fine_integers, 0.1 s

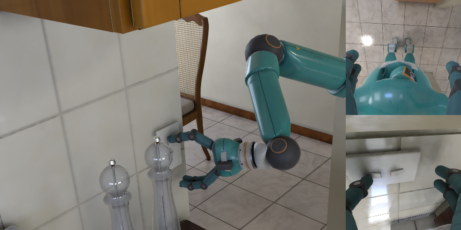R 607 -408 1101, 40 -89 -20, -9 18 -98, 94, tips 0 -56 145, 12 55 147, -12 55 147. L 304 -15 1234, 0 0 -100, 0 -100 0, 126, tips 0 75 145, 12 -74 147, -12 -74 147. Camera 1230 260 1624, -62 -67 -41, -71 70 -8
60657,-40818,110113,-4853,22018,-17928,9368,0,-5572,14542,1151,5506,14670,-1152,5506,14670,30391,-1511,123357,31403,-21,36,12610,0,7515,14544,1152,-7405,14655,-1151,-7406,14654

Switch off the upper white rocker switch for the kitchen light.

60525,-39398,110012,-4796,22189,-17733,12610,0,-8281,14238,1151,7306,14672,-1152,7306,14672,30389,-1642,123345,31415,-22,34,12610,0,7515,14544,1151,-7405,14655,-1152,-7406,14654
